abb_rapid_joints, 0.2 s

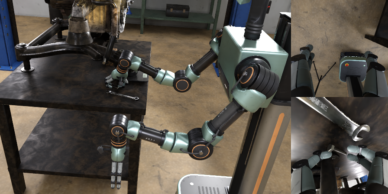R joints 33 2 81 -17 -95 -23, 642 -332 749, 30 -33 -89, 93 33 19, 35, tips 0 -26 130, 12 25 130, -12 25 130. L joints 24 0 81 0 -105 90, 544 238 652, 0 0 -100, 0 -100 0, 126, tips 0 75 145, 12 -74 147, -12 -74 147. Torso joints 563. Camera 441 1117 1517, 1 -87 -49, -100 -5 6
T_ROB_R: MoveAbsJ [32.8,2.4,81.3,-17.2,-95.0,-22.6], vmax, fine, tool0;
T_ROB_R: g_MoveTo 34.5;
T_ROB_R: Set_thumb [0.0,-26.2,129.6];
T_ROB_R: Set_index [11.5,25.5,130.4];
T_ROB_R: Set_middle [-11.5,25.4,130.5];
T_ROB_L: MoveAbsJ [24.4,0.0,81.0,0.0,-105.4,90.0], vmax, fine, tool0;
T_ROB_L: g_MoveTo 126.1;
T_ROB_L: Set_thumb [0.0,75.2,145.4];
T_ROB_L: Set_index [11.5,-74.1,146.5];
T_ROB_L: Set_middle [-11.5,-74.1,146.5];
Set_torso [562.6];

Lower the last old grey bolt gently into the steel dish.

T_ROB_R: MoveAbsJ [32.7,2.4,81.4,-17.2,-95.0,-22.6], vmax, fine, tool0;
T_ROB_R: g_MoveTo 27.6;
T_ROB_R: Set_thumb [0.0,-23.7,129.6];
T_ROB_R: Set_index [11.5,20.4,130.4];
T_ROB_R: Set_middle [-11.5,20.4,130.5];
